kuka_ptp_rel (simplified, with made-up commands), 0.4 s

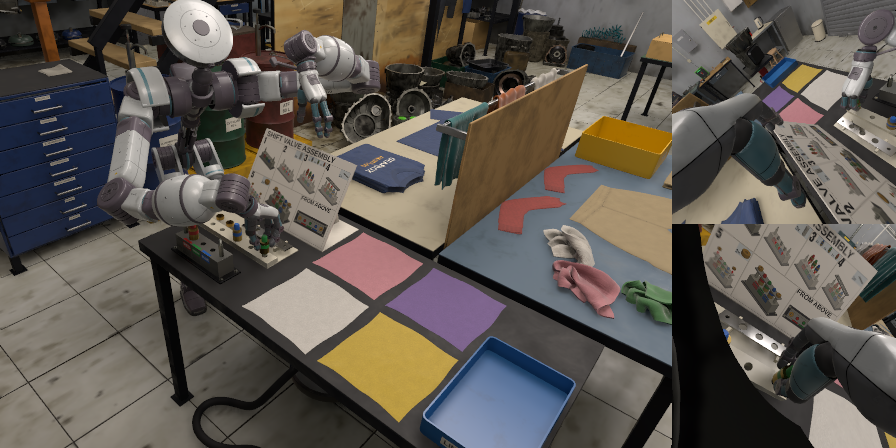R joints 101 26 -48 77 94 -96 -62, 813 -75 72, 1 0 -100, -28 96 0, 20, tips 22 37 153, 30 76 154, 6 79 155. L joints 138 57 -68 125 79 -98 64, 637 193 343, 0 0 -100, -100 0 0, 119, tips 22 14 152, 30 -130 154, 6 -130 154. Torso joints 287. Base. Camera 1962 -606 941, -69 48 -53, 54 84 5

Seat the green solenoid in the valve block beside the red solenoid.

R: PTP_REL {A1 1.51, A2 0.18, A3 0.88, A4 0.42, A5 0.89, A6 -1.66, A7 1.33}
R: GRIP(4.4)
R: SET_thumb({thumb_x 0.6, thumb_y 4.3, thumb_z -1.6})
R: SET_index({index_x -0.6, index_y -2.6, index_z -0.6})
R: SET_middle({middle_x -0.7, middle_y -1.2, middle_z 0.0})
